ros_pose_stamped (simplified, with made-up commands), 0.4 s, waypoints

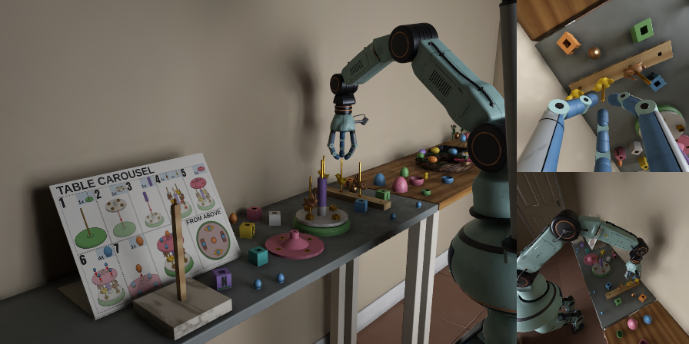R 498 -328 961, 1 -2 -100, -37 93 -2, 18, tips 0 -17 147, 15 9 147, -15 8 147. Base. Camera -99 1247 1354, 50 -83 -26, -86 -51 -2
pose: {position: {x: 0.4981, y: -0.3282, z: 0.9612}, orientation: {x: -0.187, y: 0.982, z: -0.010, w: 0.005}}
gripper: {position: 0.0185}
thumb: {thumb_x: 0.0000, thumb_y: -0.0172, thumb_z: 0.1468}
index: {index_x: 0.0152, index_y: 0.0086, index_z: 0.1467}
middle: {middle_x: -0.0149, middle_y: 0.0084, middle_z: 0.1469}
base: {forward: 0.0000, left: 0.0000, turn_left: 0.000}

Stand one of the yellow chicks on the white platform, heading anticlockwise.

pose: {position: {x: 0.4989, y: -0.3275, z: 0.9365}, orientation: {x: -0.187, y: 0.982, z: -0.002, w: -0.004}}
gripper: {position: 0.0182}
thumb: {thumb_x: 0.0000, thumb_y: -0.0172, thumb_z: 0.1471}
index: {index_x: 0.0149, index_y: 0.0092, index_z: 0.1467}
middle: {middle_x: -0.0150, middle_y: 0.0084, middle_z: 0.1468}
